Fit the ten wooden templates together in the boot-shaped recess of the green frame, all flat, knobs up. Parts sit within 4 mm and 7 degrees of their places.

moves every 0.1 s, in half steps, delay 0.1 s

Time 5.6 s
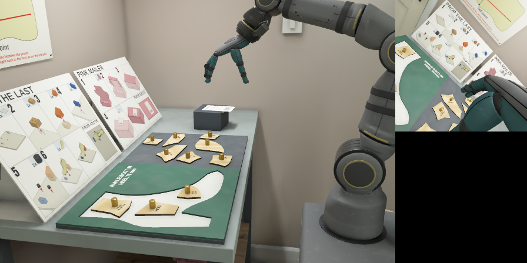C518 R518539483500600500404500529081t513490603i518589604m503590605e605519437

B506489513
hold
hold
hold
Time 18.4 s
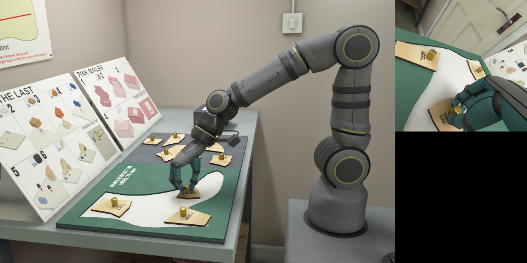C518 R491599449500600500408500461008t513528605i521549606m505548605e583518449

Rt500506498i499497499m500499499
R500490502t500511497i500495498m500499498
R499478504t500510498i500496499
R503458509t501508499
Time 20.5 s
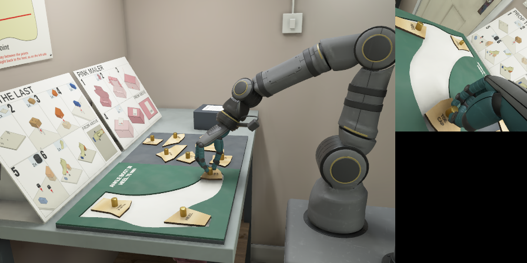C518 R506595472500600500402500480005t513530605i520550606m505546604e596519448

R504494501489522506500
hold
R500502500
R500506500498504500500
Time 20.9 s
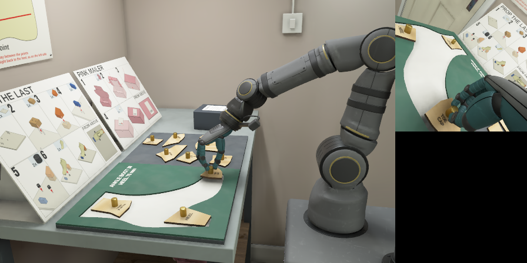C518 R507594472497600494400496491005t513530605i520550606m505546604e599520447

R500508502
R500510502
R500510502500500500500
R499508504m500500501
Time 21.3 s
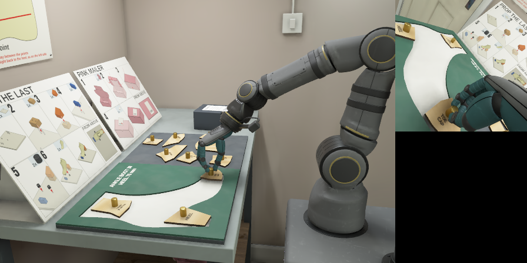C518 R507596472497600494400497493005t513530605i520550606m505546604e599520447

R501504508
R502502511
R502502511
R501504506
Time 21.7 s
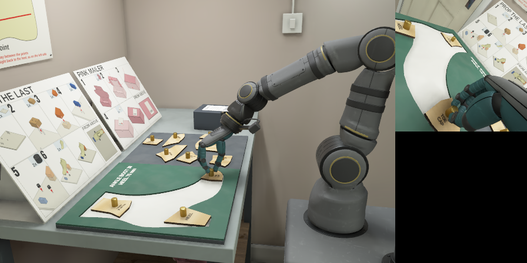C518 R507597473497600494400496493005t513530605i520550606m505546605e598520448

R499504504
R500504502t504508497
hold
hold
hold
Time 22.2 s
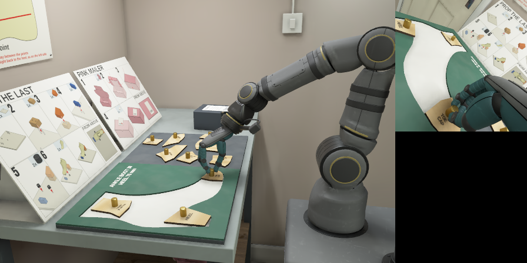C518 R508597474497600494400496493007t513529605i521551606m505546605e598520448

Rt502504499i499496499
Rt500500501i500499500
Rt500499500i500501500m500501500
Rt500498500i500502500m500502500
Rt500498499i500502499m500503500
Rt500497500i500503500m500504500
Rt500492500i499507499m500510500
Rt500490500i499509500m500512500
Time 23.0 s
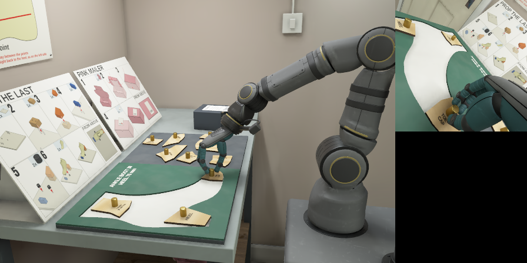C518 R508597474497600494400496493011t513527604i521554606m505549605e598520448

Ri499506500m500510500
Ri500503500
hold
hold
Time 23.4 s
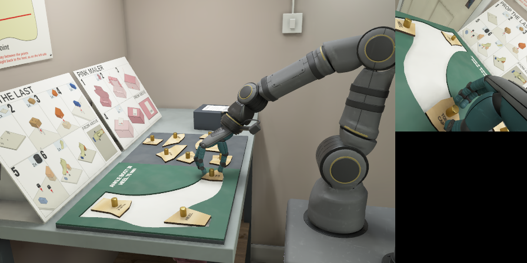C518 R508597474497600494400496493031t513518604i520561605m505561605e598520448

R498490502
R499474504500498500500
R504458515500494500500
R508450536502484498500
R514454559504476499500
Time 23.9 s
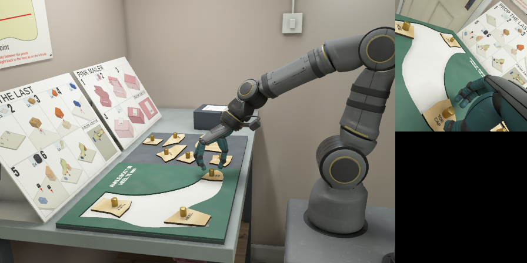C518 R508594474497600494400496491031t513518604i520561605m505561605e599520448

R517466578505468497500
R519482587507464497500
R521494591507462497500
R521506589506462499500
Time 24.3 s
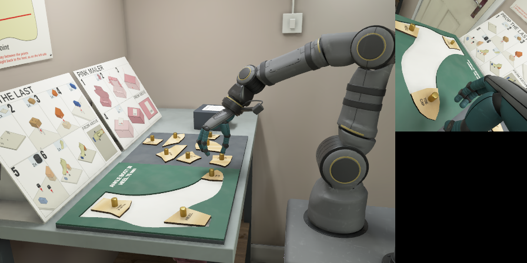C518 R510588483498600496402498478031t513518604i520561605m505561605e594519450

R518516582506466499500
R515526566504472499500
R510532546504480499500
R505530527
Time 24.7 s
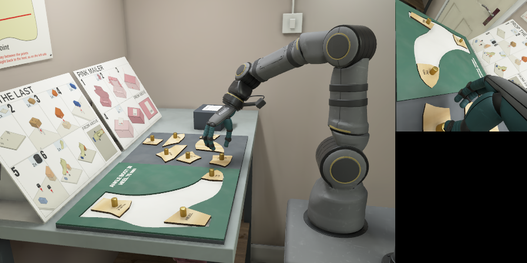C518 R514590498500600499410499457031t513518604i520561605m505561605e581518454

hold
hold
hold
hold
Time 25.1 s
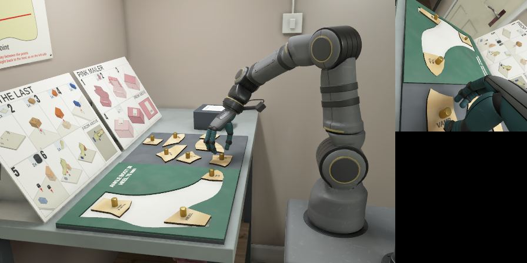C518 R515593502500600500412500453031t513518604i520561605m505561605e575518455

hold
hold
hold
R498500498
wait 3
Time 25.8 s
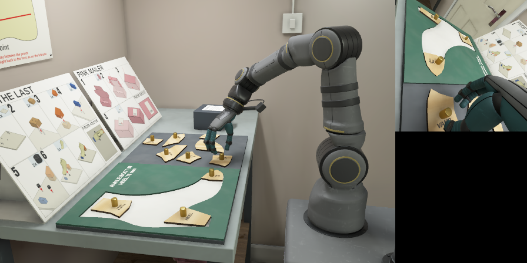C518 R515594501500600500412500453031t513518604i520561605m505561605e576518455

hold
R502512498t500504500i500495500m500495500
R503522494
R503526494t500504500i500495500m500495500
R501524496t500504500i500494500m500495500
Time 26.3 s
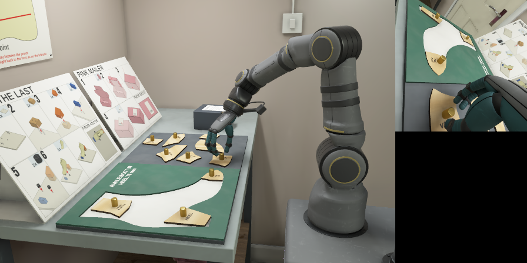C518 R515596501500600500412500453024t513521604i520557605m505557605e576518455

R500516498i500495500m500495500
R500510500t500503500i500494500m500495500
Rt500503500i500494500m500495500
Rt500504500i500494500m500495500
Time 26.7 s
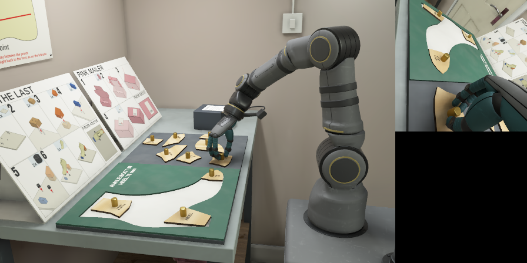C518 R515598500500600500412500453016t513524604i520552606m505552605e575519456

Ri500494500m500495500
Rt499504500i500496500m500495500
Rt500499500i500499499m500495500
Rt500502499i499496498m500499499
R500490502t501507498i499494498m500498498
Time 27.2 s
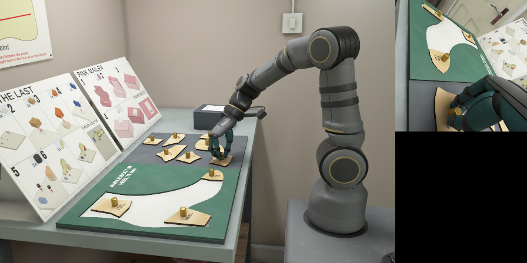C518 R515598500500600500412500453008t513526605i521547606m505547606e575519456

R500474500i499496499
R497452495500504502500
R496436489500512502500
R492438478500526500500i499496499
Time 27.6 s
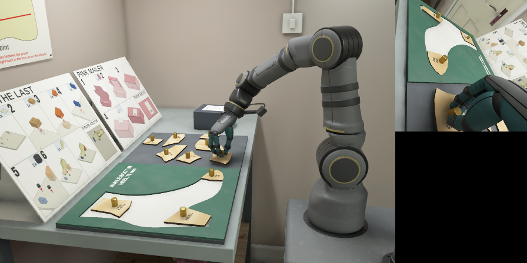C518 R515596500500600500412500453007t513526604i521546606m506546605e577518455

R491450468500538500500
R488470461500544500500
R487484459500548500500t501507498i498495498
R487494459500550500500t501508498m499497499
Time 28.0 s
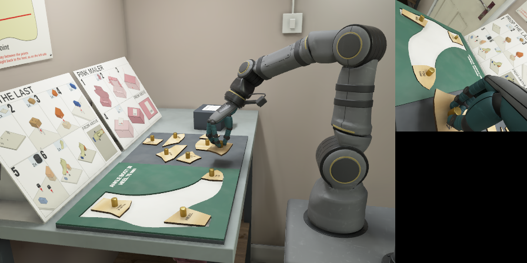C518 R514587496500600500405500470007t513526604i521546606m506546605e589518452

R487496457500550502500t501509498
R487498457500550502500
R487498457500550502500
R487500459500550500500
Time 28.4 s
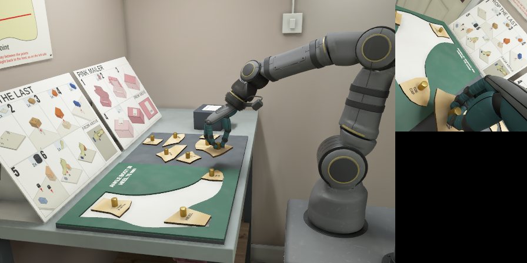C518 R512586489500600500400500497007t513527604i520546606m505546605e599520447

R487500459500550500500
R487500459500550500500
R487500457500550500500
R487500457498550500500
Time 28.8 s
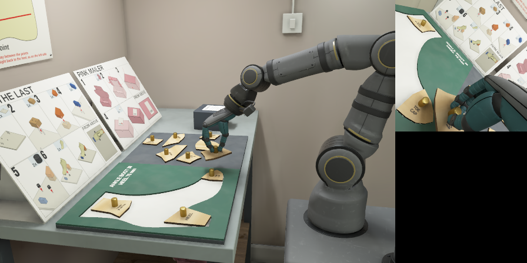C518 R510586483500600500402500522007t513527604i520546606m505546605e602521440

R487500457498550502500
R487500459500550500500
R487500459500550500500
R487500459500550500500
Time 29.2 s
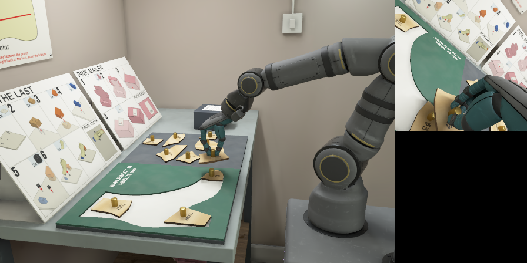C518 R508586476500600500412500548007t513527604i520546606m505546605e601523431

R487500459498550500500e485506469
R487500459500550500500e484500487
R487500459500550500500e482496499
R487506459500550502500e476496496
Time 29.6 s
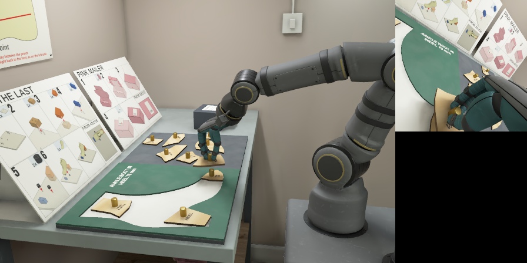C518 R506586468500600500431500573007t513527604i520546606m505546605e598524424

R487512459500548502500
R488526463500544502500
R491540470500536500500
R495544481498524500500
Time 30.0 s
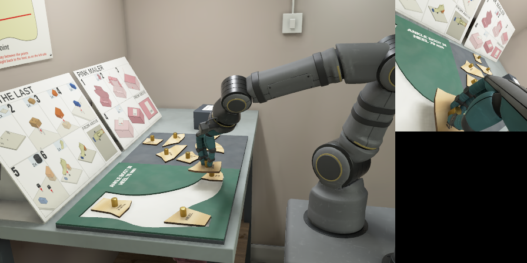C518 R504587462500600500451500587007t513527604i520546606m505546605e593524423

R497540491
R498528498
hold
R498506502500500500500
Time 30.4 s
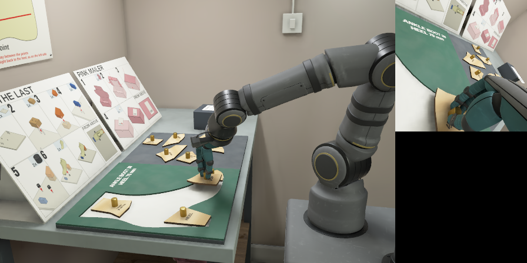C518 R503594459500600500463500593007t513527604i520546606m505546605e589523423

hold
hold
hold
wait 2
Rt500508497
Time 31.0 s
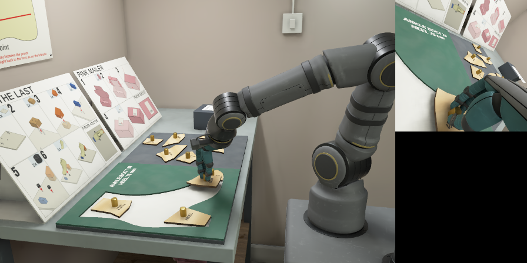C518 R503595459500600500463500593007t513527604i520546606m505546605e589523423

hold
hold
hold
Re499492518
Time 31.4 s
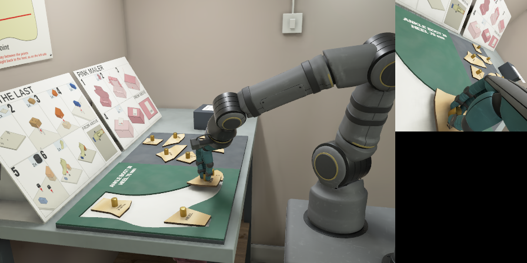C518 R503595459500600500463500593007t512527604i520546606m505546605e589523423

Rt501506499e499488528
R502502502501500504500t501505499i500496499m501498499
R504506501500498510500
R504508499500498512500
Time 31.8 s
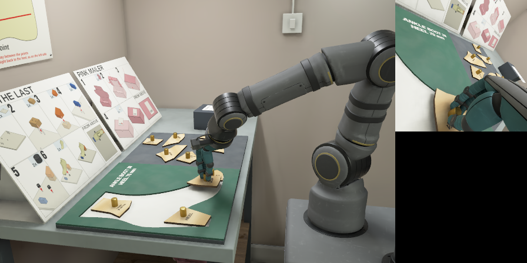C518 R503595459500600500463500593007t512527604i520546606m505546605e589522426

R502510498
R500510500
R500510502
R501510504500498500500
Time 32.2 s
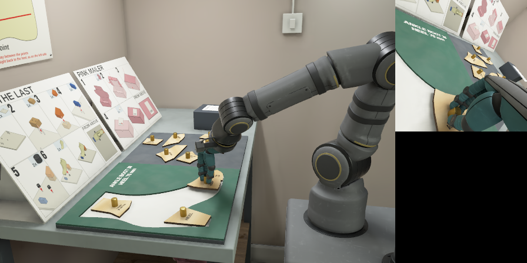C518 R504597458494600500463498593007t512527604i521546606m506547605e591522425

R503506509500496500500
R504504511
R504502511500496500500
R503504509500496500500
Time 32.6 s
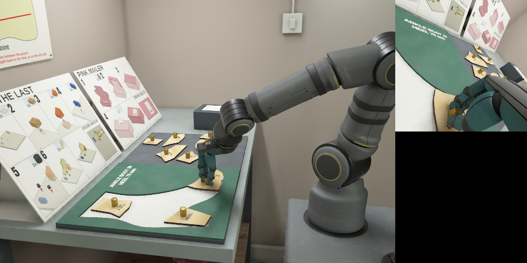C518 R504598459494600500461498592007t512527604i521546606m506547605e591522425

R501504506
R499504504
hold
hold
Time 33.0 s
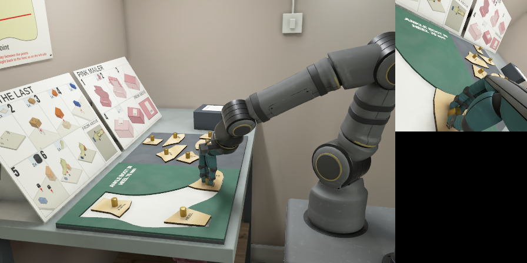C518 R504598460494600500460497591007t513526604i521546606m506546605e592523425

Rt501506499
Rt501503499i499498499m500499499
Rt500500499i500501500m500501500
Rt500499500
Rt500498500i500502500m500502500
Rt500498500i500502500m500503500
Rt500497500i500504500m500504500
Rt500492500i500512499m500511500
Rt500491500i499513499m500512500
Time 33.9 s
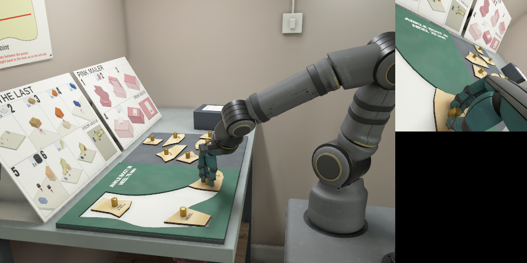C518 R504599460494600500460497591013t513523604i521549606m506550605e592523425

Rt500495500
Rt500499500
hold
hold
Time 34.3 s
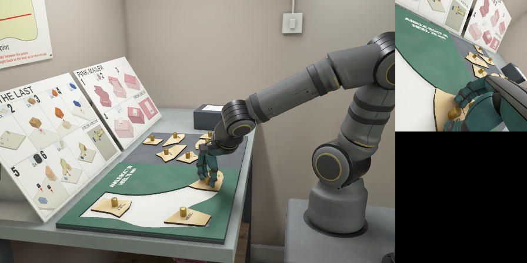C518 R504599460494600500460497591032t512516604i520561605m506561605e592523425

R500488502
R500470500
R496454489500494500500
R487442469500484500500
R480448450500474498500
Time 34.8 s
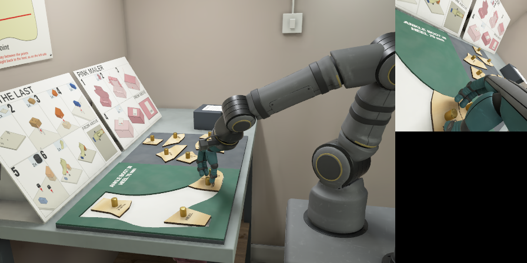C518 R504595460494600500459497591032t513517604i520562605m506562605e593523425

R475460435501466496500
R472476426501460496500
R471488422501458496500
R469496420501458496500
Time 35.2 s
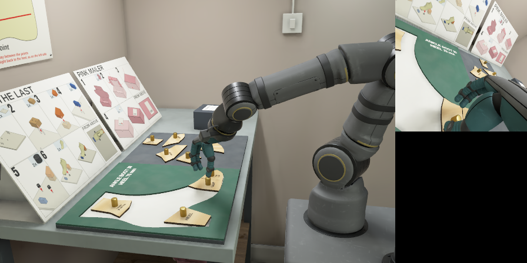C518 R501588450496600500444498583032t513517604i520562605m506562605e596523426

R469498420501458496500
R471502420499458496500
R471502420499458496500
R473508424500460498500
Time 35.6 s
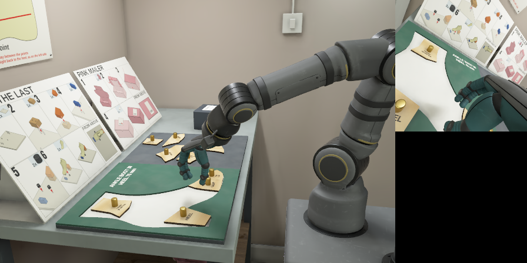C518 R497587439498600500428498570032t513517604i520562605m506562605e594521430

R474512430500462498500
R477518443500470498500
R483524458500478498500
R490522476500486500500
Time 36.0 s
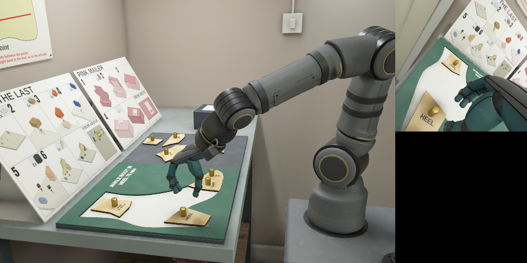C518 R492589425500600500414500550032t513517604i520562605m506562605e589519433

hold
R499506496
hold
hold
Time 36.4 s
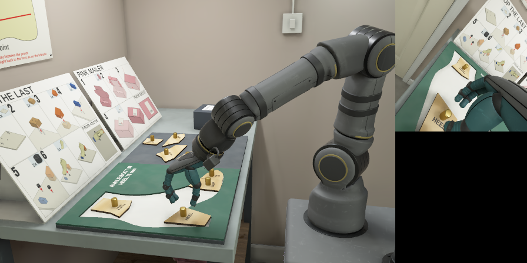C518 R491592422500600500411500545032t513517604i520562605m506562605e586519435

hold
R498514502509500495500t500503500i500498500m499497500
R496526499516500493500t500505500i500496500m499495500
R494532499516500493500m500495500
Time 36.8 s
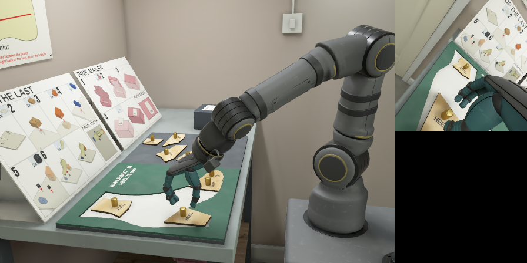C518 R491592422500600501411500545031t513517604i520561605m506561605e585519435

R496526499t500504500i500496500m500495500
R498518502t500504500i500496500m500495500
R500510502500500500500t500504500i500496500m500495500
Rt500504500i500496500m500495500
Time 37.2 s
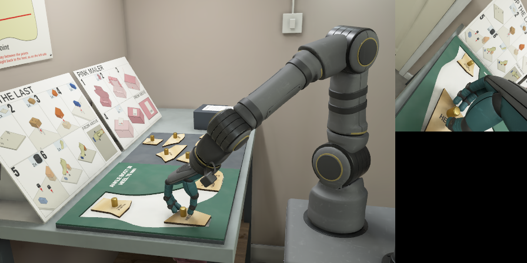C518 R490597422504600508411500545019t513523604i520556605m505554605e578518440

Rt500504500i500496500m500495500
Rt500504500i500496500m500495500
Rt500504500i500496500m500495500
Rt500502500i500496500m500495500
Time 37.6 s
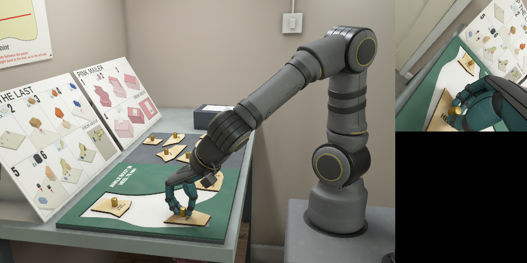C518 R490598422504600508411500545011t513527604i520552605m505549605e577518441

Rt500499500i500496500m500500499
Rt500504499i500499500m500498499
Rt500509497i499499499m500497498
R500490502t500508498m500497499
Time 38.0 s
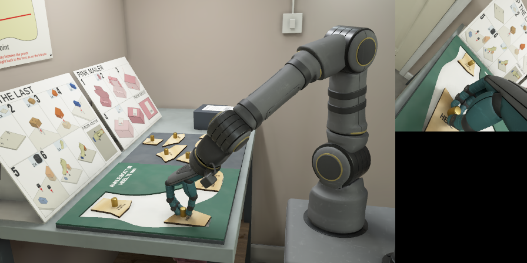C518 R490598422504600508411500545008t513527605i520549606m505547605e577518441

R500476502i499498499
R498456500498496500500
R496440497496490501500i500496499
R495448495491480503500m500497499
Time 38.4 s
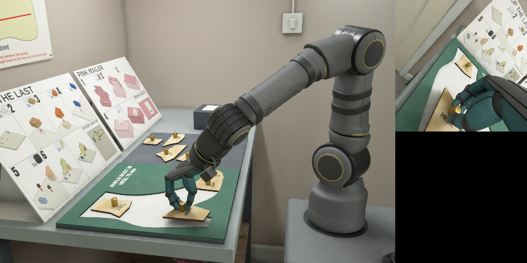C518 R490594422504600507410500544007t513529604i520550605m506547605e580518438

R491466492489472504500
R491498494487472504500i499497499
R491524494489476502500t501506498
R494538497494484501500
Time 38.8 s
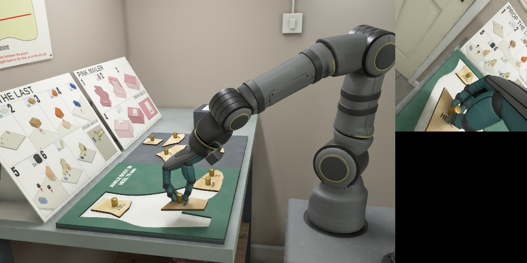C518 R489589420501600502405500531007t513529604i520550605m506546605e586519436

R496538499
R498526502
hold
hold
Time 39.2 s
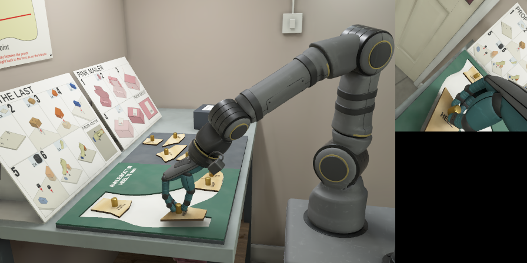C518 R488594420501600500403501526007t513529604i520550605m506546605e584518437

hold
R500500502498500500500
hold
hold
hold
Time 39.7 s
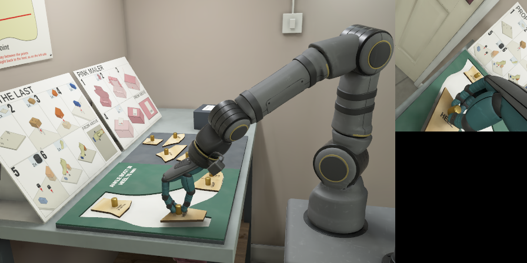C518 R488595420501600500403501526007t513529604i520550605m506546605e583518438

R502504502501496504500
R502508502501494506500
R502510502501494506500
R500510502
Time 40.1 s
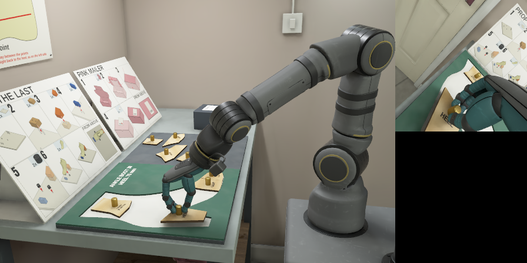C518 R488596420499600500403499524007t513529604i520550605m506546605e584518437

R500510502
R502510502
R506508501
R510506500
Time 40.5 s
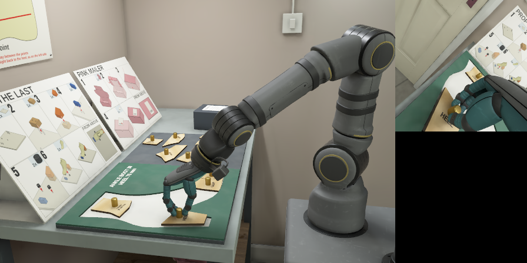C518 R489597420498600500403498523007t513529604i520550605m506546605e584519437

R513504498
R510502500
R506502499
R504504501500498500500
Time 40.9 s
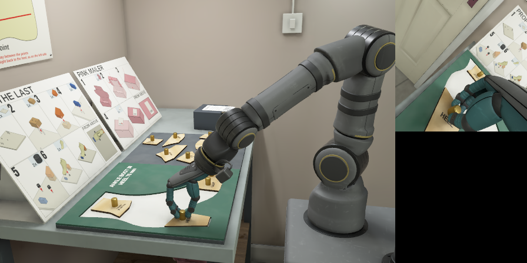C518 R490598420498600500403498523007t513529604i520550605m506546605e586519436

hold
hold
hold
Rt500504499
Rt500501500i500499500m500499500
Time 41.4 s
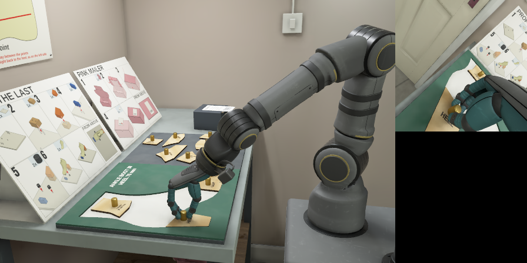C518 R491599420497600500403497522008t513528604i520551606m506547605e586519436

Rt500499500i500501500m500501500
Rt500499500m500502500
Rt500498500i500502500m500503500
Rt500497500i500502500m500503500
Rt500494500i500506500m500508500
Rt500490500i500509500m500513500
Rt500492500m500511500
